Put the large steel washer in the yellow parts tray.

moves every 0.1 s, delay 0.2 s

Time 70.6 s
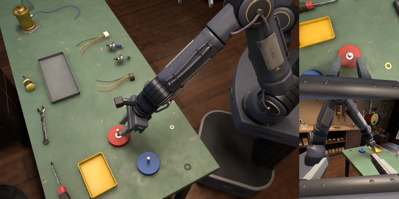C555 R543641458499514401401486499110e611593509 L475693350449586493487500599035e558591380

L493517500
L495512500
L498507500
L500503500
hold
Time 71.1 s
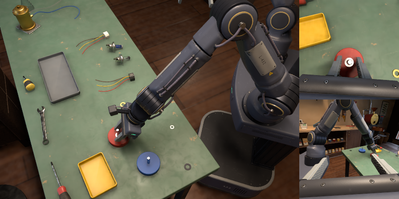C555 R543641458499514401401486499110e611593509 L471701349449586494487500599035e551596377

hold
L501500500500500500483
hold
L502499500
hold
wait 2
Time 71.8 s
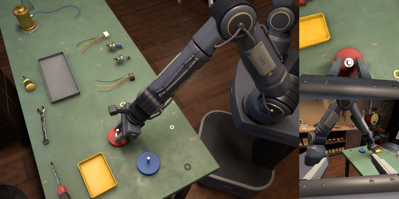C555 R543641458499514401401486499110e611593509 L472701350449586494488500599027e552595377

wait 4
L501498499
hold
hold
hold
L501495500
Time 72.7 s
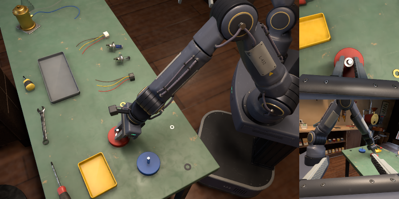C555 R543641458499514401401486499110e611593509 L472701349449586494487500599023e552595377

L502489500
L501482500
L501477500
L501474500
L501471499
L498467495
